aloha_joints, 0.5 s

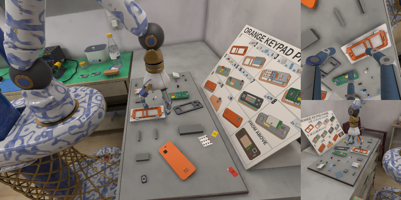R joints 5 24 -7 118 4 39 -125, 452 -72 67, 0 0 -100, -36 93 0, 86, tips 0 -52 150, 43 25 150, -44 25 150. Torso joints 455. Base. Camera 373 -513 453, 8 77 -63, 97 -21 -12
[0.080, 0.415, -0.119, 2.058, 0.078, 0.673, -2.188, 0.60, 0.000, -0.052, 0.150, 0.043, 0.025, 0.150, -0.044, 0.025, 0.150, 0.455, 0.000, 0.000, 0.000]

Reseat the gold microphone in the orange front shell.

[0.080, 0.415, -0.119, 2.058, 0.078, 0.673, -2.188, 1.00, 0.000, -0.082, 0.147, 0.071, 0.041, 0.147, -0.071, 0.041, 0.147, 0.455, 0.000, 0.000, 0.000]
